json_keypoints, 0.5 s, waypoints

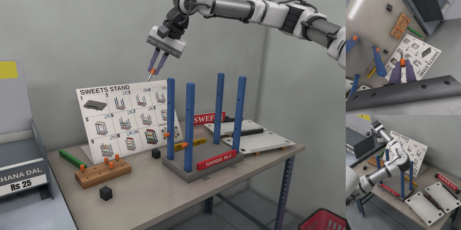R 778 230 361, 40 25 -88, 53 72 45, 13. Base. Camera 109 634 457, 77 -56 -31, -58 -81 1
{"arm": {"points": [729.8, 199.0, 467.0, 768.9, 217.7, 354.0, 786.1, 241.3, 368.5]}, "base": [0.0, 0.0, 0.000]}

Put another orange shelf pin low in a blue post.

{"arm": {"points": [710.7, 10.5, 508.3, 738.9, 61.8, 403.1, 753.9, 70.9, 413.5]}, "base": [0.0, 0.1, 0.000]}
